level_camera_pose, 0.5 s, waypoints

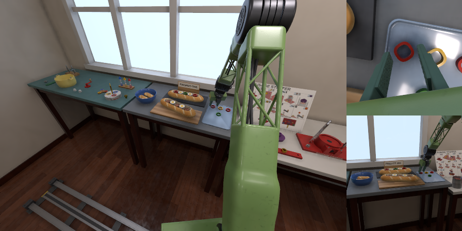R 319 595 888, 0 93 37, 100 0 1, 45. Base. Camera 620, 0 62 79, 100 0 0
R580649472500593537600500501045 B500500500

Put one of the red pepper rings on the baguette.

R580652474499593537600500501045
